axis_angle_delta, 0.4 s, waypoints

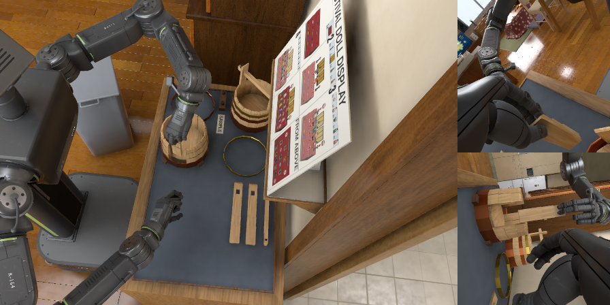R 460 -116 138, 61 42 -67, -17 90 41, 41, tips 13 12 105, 20 66 106, 5 66 106, -8 34 56, -18 33 50. L 430 68 231, -1 0 -100, 38 92 -1, 3, tips 13 -32 104, 20 -47 105, 6 -47 106, -9 -36 47, -18 -35 43. Base. Camera 571 -463 1183, 2 46 -89, 99 8 6

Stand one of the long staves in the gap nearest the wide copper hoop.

right position: 5.0 0.4 -0.8; rotation: 0.11 0.51 -0.85 28.0; gripper: 4.1; thumb: 0.0 0.0 0.0; index: 0.0 0.0 0.0; middle: 0.0 0.1 0.0; ring: 0.0 0.0 0.0; little: 0.0 0.0 0.0
left position: -0.9 1.0 -4.4; rotation: 0.80 -0.52 -0.31 0.2; gripper: 0.0; thumb: 0.1 -1.3 -0.5; index: -0.1 0.5 -0.2; middle: 0.0 0.6 -0.3; ring: 0.0 0.0 0.0; little: 0.1 0.1 0.1
base: 0.0 0.0 0.0
